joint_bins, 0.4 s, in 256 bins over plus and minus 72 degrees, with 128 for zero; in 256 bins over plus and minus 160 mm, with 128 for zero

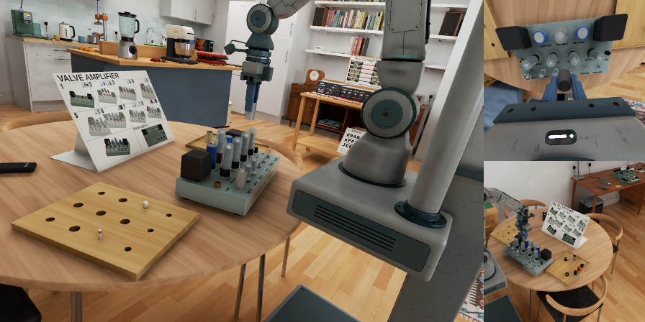R joints -5 5 11 128 -2 47 -3, 401 92 979, 0 0 -100, 33 -94 1, 26. Torso joints 484. Base. Camera -99 772 1128, 56 -75 -35, -77 -63 13

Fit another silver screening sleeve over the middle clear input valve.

115 129 138 142 126 113 153 0 128 128 128 128
